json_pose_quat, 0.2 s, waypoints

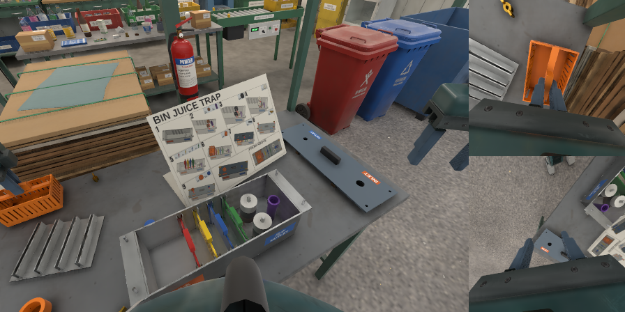R 381 -328 317, 0 -1 -100, 17 99 0, 56. L 461 614 94, 0 0 -100, 86 51 0, 11. Base. Camera 112 3 572, 72 2 -69, 3 -100 0
{"right": {"position": [0.381, -0.328, 0.317], "rotation": [0.001, 0.084, 0.996, -0.002], "gripper": 0.056}, "left": {"position": [0.461, 0.614, 0.094], "rotation": [0.001, -0.492, -0.870, 0.002], "gripper": 0.011}, "base": [0.000, 0.000, 0.000]}

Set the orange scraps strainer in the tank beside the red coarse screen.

{"left": {"position": [0.461, 0.613, 0.122], "rotation": [0.000, -0.492, -0.870, 0.002], "gripper": 0.000}}
